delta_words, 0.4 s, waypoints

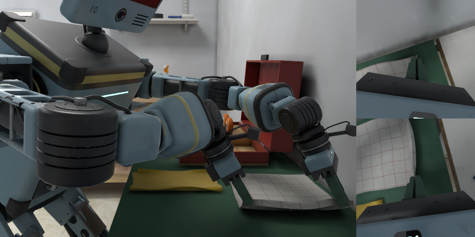R 154 305 620, 50 86 0, 0 0 -100, 3. L 365 306 613, 43 87 -25, -50 0 -87, 3. Base. Camera 1150, 0 19 98, 100 0 0

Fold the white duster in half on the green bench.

R right 3 up 54 away 59 ccw 7 open 2 L up 54 away 59 ccw 7 open 3 B500500500
